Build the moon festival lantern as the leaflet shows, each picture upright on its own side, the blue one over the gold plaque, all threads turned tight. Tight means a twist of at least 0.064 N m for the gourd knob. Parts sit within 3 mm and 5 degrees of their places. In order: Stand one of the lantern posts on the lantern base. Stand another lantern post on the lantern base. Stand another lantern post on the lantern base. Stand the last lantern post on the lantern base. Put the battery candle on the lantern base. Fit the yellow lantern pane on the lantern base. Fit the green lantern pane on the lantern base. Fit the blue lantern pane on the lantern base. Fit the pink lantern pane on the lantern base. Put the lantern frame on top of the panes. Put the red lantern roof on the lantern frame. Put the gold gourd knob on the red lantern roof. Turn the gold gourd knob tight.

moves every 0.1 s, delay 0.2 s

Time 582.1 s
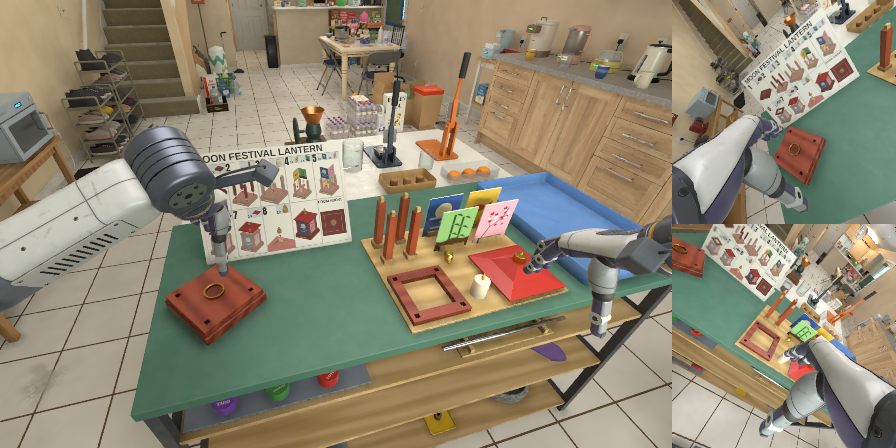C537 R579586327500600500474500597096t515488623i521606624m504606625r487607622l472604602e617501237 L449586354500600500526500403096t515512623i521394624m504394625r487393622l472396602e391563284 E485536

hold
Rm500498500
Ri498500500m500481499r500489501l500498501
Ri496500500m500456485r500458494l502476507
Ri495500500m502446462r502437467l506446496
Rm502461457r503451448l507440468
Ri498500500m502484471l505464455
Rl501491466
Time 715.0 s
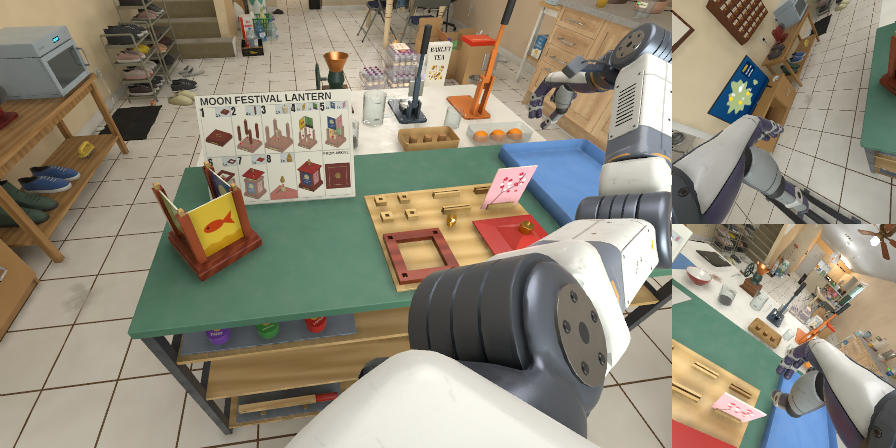C544 R614583424498599516485483597025t515527624i523567625m506567625r490540566l478539560e593572324 L379583297500600500581500442096t515512623i521394624m504394625r487393622l472396602e378560206 E446544

R501546500
R500545500
R500534500
R500522500
R500510500
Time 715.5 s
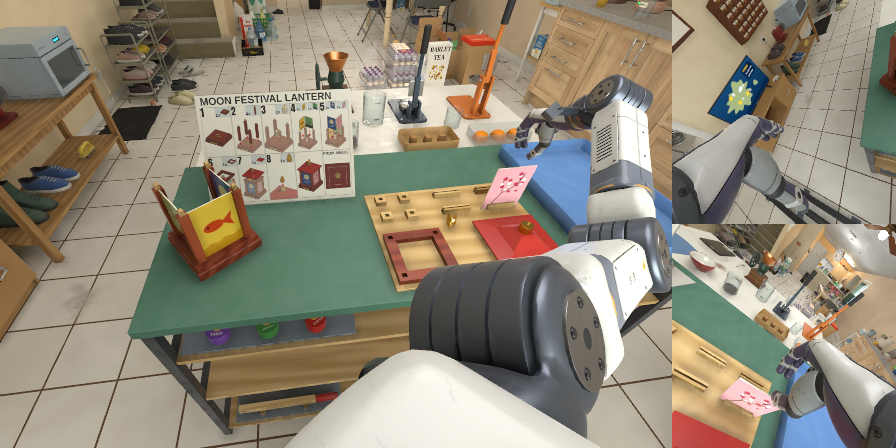C544 R614605424498599516484484597026t515527624i523567625m506568625r490540566l478539560e592582320 L379583297500600500581500442096t515512623i521394624m504394625r487393622l472396602e378560206 E446544

R500503499
hold
hold
hold
R500503500
R499506500
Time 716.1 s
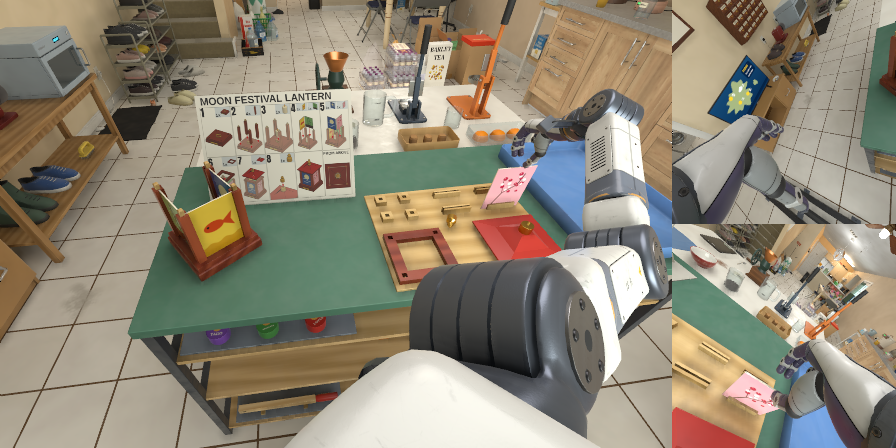C544 R614607423498599516485483597026t515527624i523567625m506568625r490540566l478539560e592583319 L379583297500600500581500442096t515512623i521394624m504394625r487393622l472396602e378560206 E446544

R500512500e495508500
R500517500e494510499
R500521500501501501500e496510498
R500520500
R500515499
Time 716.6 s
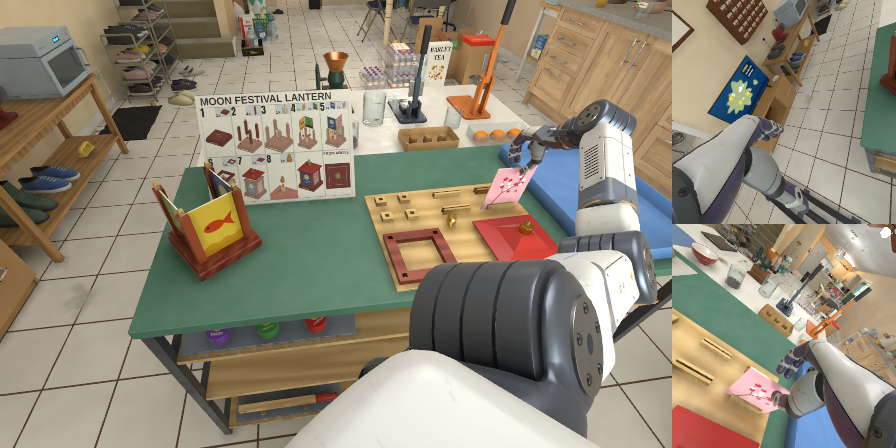C544 R614616423497598517485483597026t515527624i523567625m506568625r490540566l478539560e591587319 L379583297500600500581500442096t515512623i521394624m504394625r487393622l472396602e378560206 E446544

R500508499
R500504500
hold
hold
Rt500504500i500496500m500495500
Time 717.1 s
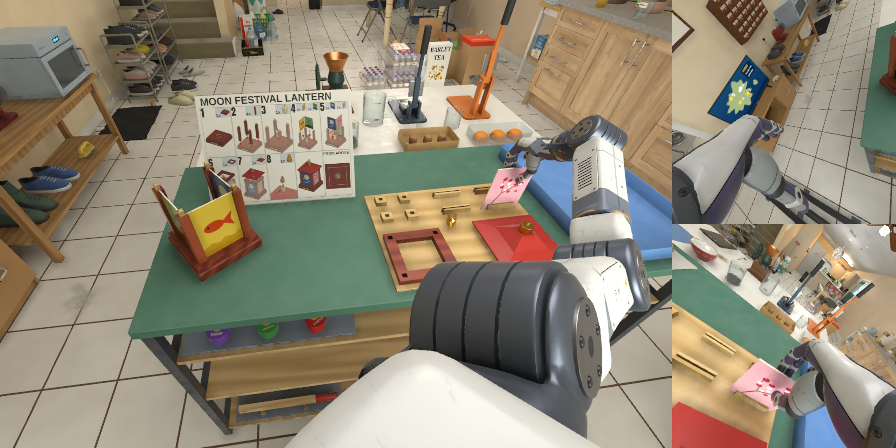C544 R614619423497598517485482597026t515527624i523567625m506568625r490540566l478539560e590588318 L379583297500600500581500442096t515512623i521394624m504394625r487393622l472396602e378560206 E446544

hold
Rt500504500i500496500m500495500
Rt500503500i500496500m500495500
Rt500503500i500496500m500495500
Rt500503500i500496500m500495500
Rt500503500i500496500m500495500
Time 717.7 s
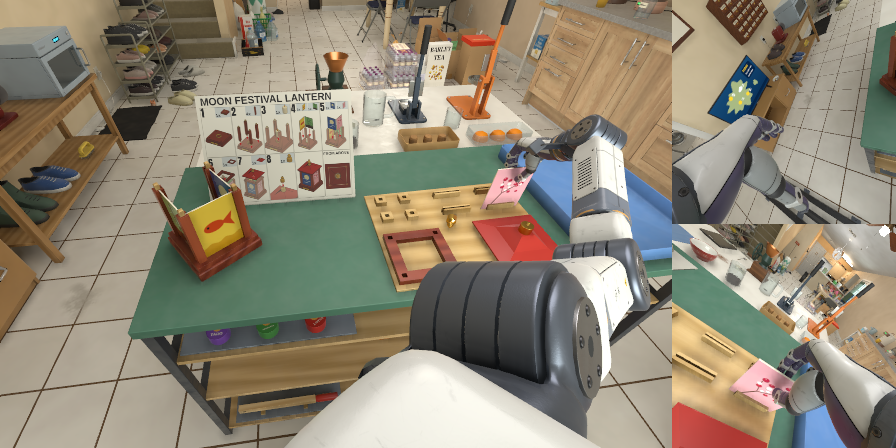C544 R614619423497598517486482597014t515532624i524562625m506560625r490540566l478539560e590588318 L379583297500600500581500442096t515512623i521394624m504394625r487393622l472396602e378560206 E446544

Rt500503500i500496500m500495500
Rt500503500i500496500m500495500
Rt500504500i500495500m500496500
Rt500504500i500495500
Rt500501500i500499500
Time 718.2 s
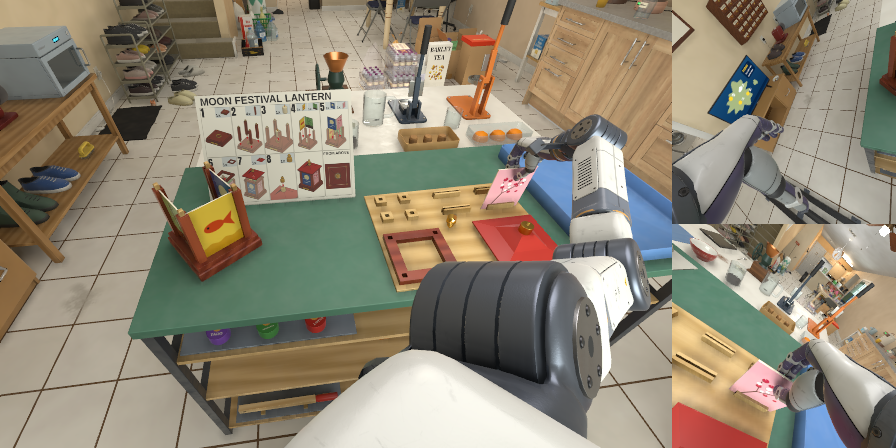C544 R614619423497598517486482597002t515536624i524555625m506553626r490540566l478539560e590588318 L379583297500600500581500442096t515512623i521394624m504394625r487393622l472396602e378560206 E446544

Rt501505498i499499499m500496498r500500499l501500499
Rt501510496i499497498m500494496r500500497l501500497
R500500500t501512496i499496498m500493496
R500496500r500500497l501500497
R500491499i499496498r500500497l501501497
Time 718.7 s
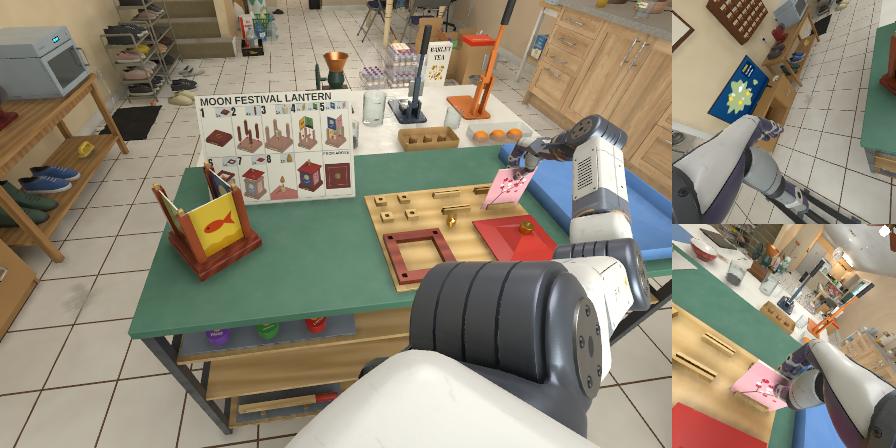C544 R614619423497598517485482597000t515538624i523552625m507552625r490540564l479539558e590588318 L379583297500600500581500442096t515512623i521394624m504394625r487393622l472396602e378560206 E446544

R500485499r500500497
R500481499t501511496m498493496r500500497l500500498
R500482500i499496499r500500497l500500498
R500488500
R500494500
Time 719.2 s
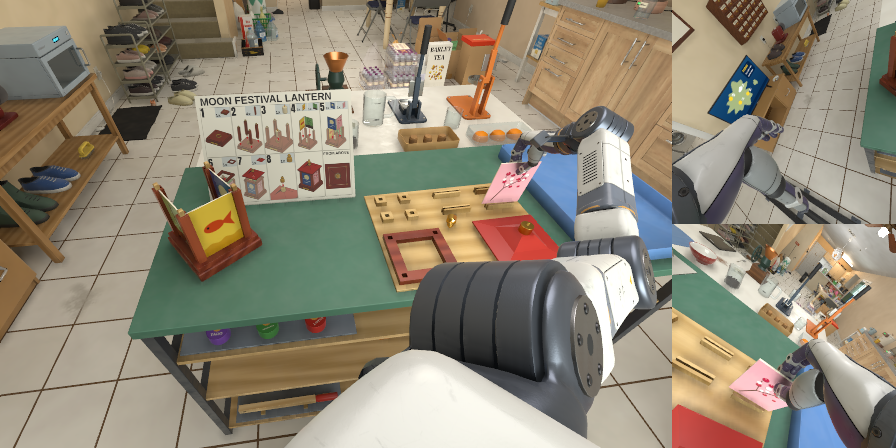C544 R614611423497598517486482597000t515539624i523553625m506551625r491540559l479539554e591586318 L379583297500600500581500442096t515512623i521394624m504394625r487393622l472396602e378560206 E446544

R500498500m500494498r499501499l500501499
hold
hold
R493497499500499500500m500494497r500501499l500501499
R484492498500498500500
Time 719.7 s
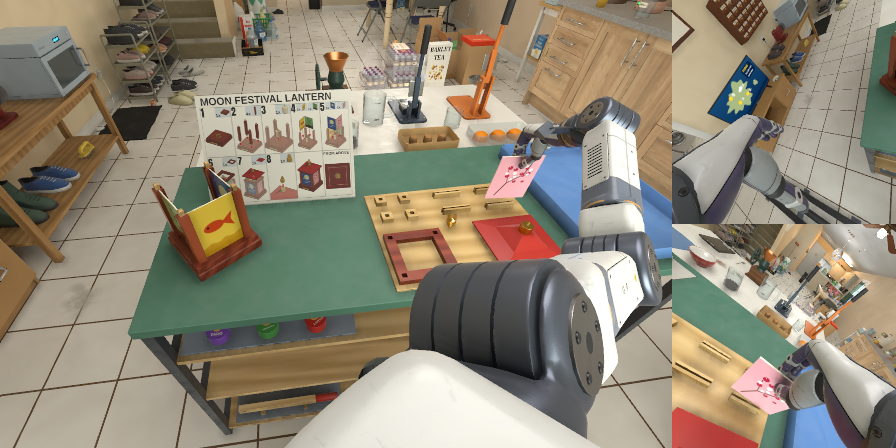C544 R614610423497598517486482597000t515538624i523553625m506551626r490541557l479541552e591585318 L379583297500600500581500442096t515512623i521394624m504394625r487393622l472396602e378560206 E446544

R471485497500497500500
R460479495499496500500i499495498r500502499
R454477495499495500500
R451476495499495501500e498503500
R451475495499495501500e497501503
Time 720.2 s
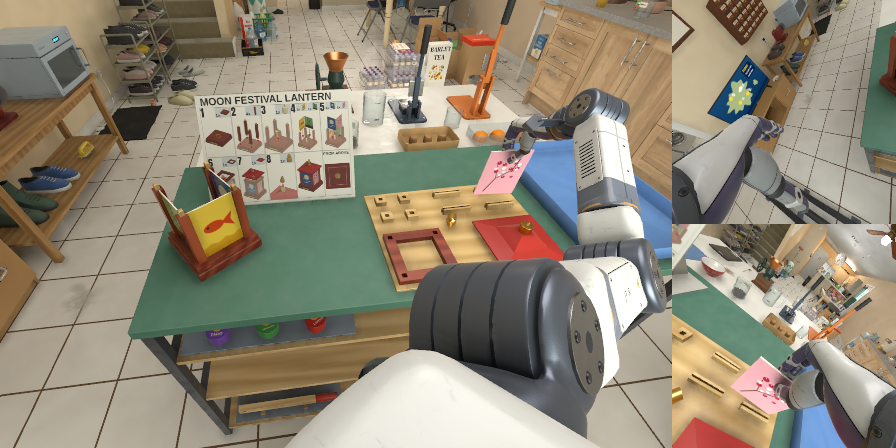C544 R600603421497599517481483597000t515538624i523553625m506551626r490542556l478541551e592587316 L379583297500600500581500442096t515512623i521394624m504394625r487393622l472396602e378560206 E446544

R452475495499495501500e498497505
R451475495499495500500e499494507
R451475495499495500500e498493510
R451475495499494501500t500511496e497492512
R452475495500494501500e496490514
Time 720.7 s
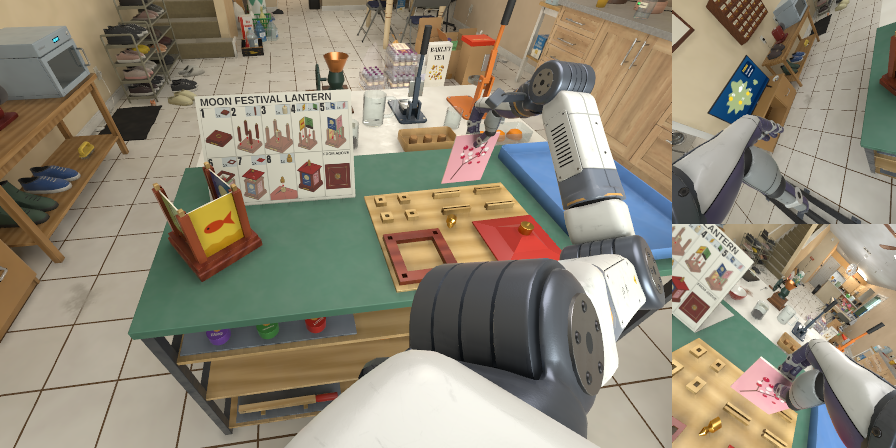C544 R574590419495599515472484595000t515538624i523553625m506551626r490543556l478541551e591585319 L379583297500600500581500442096t515512623i521394624m504394625r487393622l472396602e378560206 E446544

R452476495500495501500e495487516
R452476495499495500500e494485517
R451476495499495500500e493483519
R451477495499495500500
R449481495499495501500
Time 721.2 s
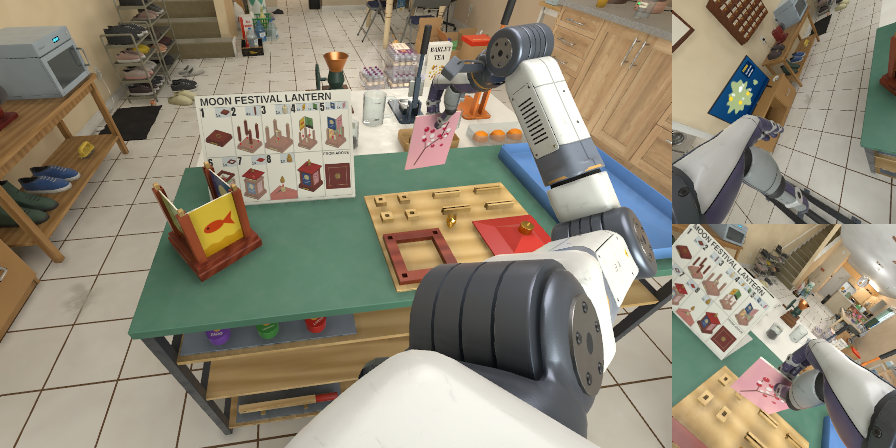C544 R548577416494599514463485592000t515538624i523553625m506551626r490543556l478541551e588578327 L379583297500600500581500442096t515512623i521394624m504394625r487393622l472396602e378560206 E446544

R448486494500494501500
R449493494500494500500
R448498494499495500500e489482517
R447500495499495501500
R447499495500495501500
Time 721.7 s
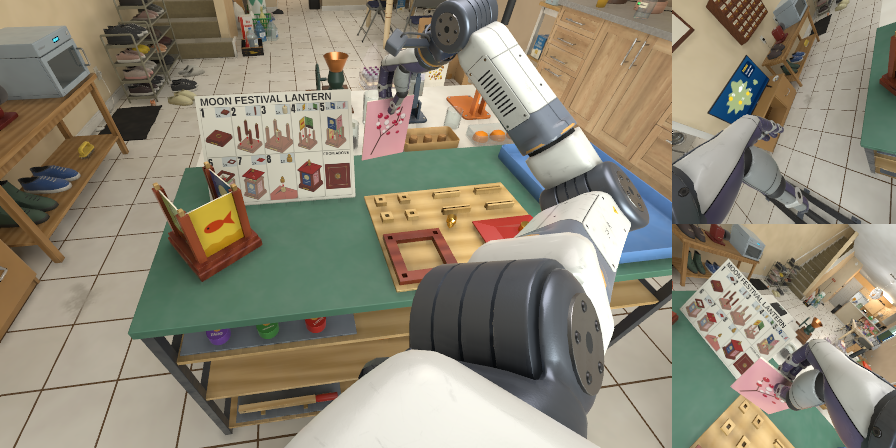C544 R517569413492599512453486587000t515538624i523553625m506551626r490543556l478541551e584567337 L379583297500600500581500442096t515512623i521394624m504394625r487393622l472396602e378560206 E446544

R448500495500494500500
R448500494499494500500
R448500494499495501500t499511496
R447499494500495501500
R447499495500494500500
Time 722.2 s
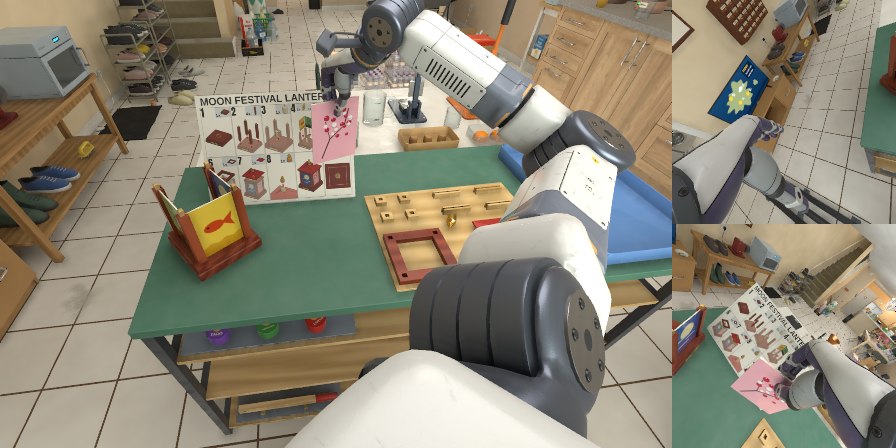C544 R491569410491599510446487583000t515538624i523553625m506551626r490543556l478541551e575552347 L379583297500600500581500442096t515512623i521394624m504394625r487393622l472396602e378560206 E446544

R447500495500494500500
R448500494500495501500e466469514
R448500494499495501500
R448498495500495500500
R448500494500495500500
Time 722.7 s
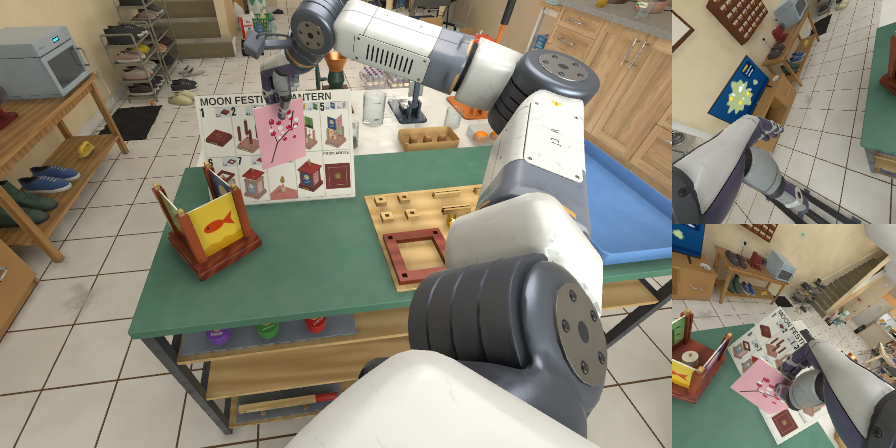C544 R460569407490599508437488576000t515538624i523553625m506551626r490543556l478541551e558536355 L379583297500600500581500442096t515512623i521394624m504394625r487393622l472396602e378560206 E446544

R447499494500494501500
R448500495500494501500e455484505
R448500495500495500500e453485502
R448499494500495500500e450489501
R449499494500495500500e452493499
